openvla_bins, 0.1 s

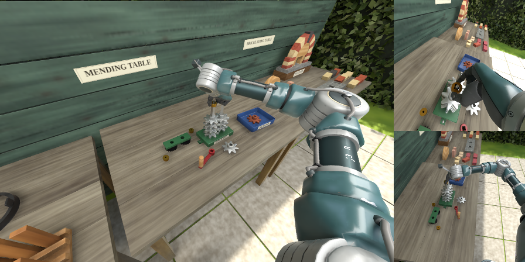R 80 -129 656, -20 44 88, 83 -40 39, 14, tips 18 26 124, 17 65 126, 7 45 63, -11 43 55, -22 42 51. Base. Head -23 42. Camera 576, 0 -74 -68

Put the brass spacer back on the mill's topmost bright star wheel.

128 132 132 128 128 128 1 128 128 128 128 128 128 128 128 128 128 128 128 128 128 128 128 128 128 128 128
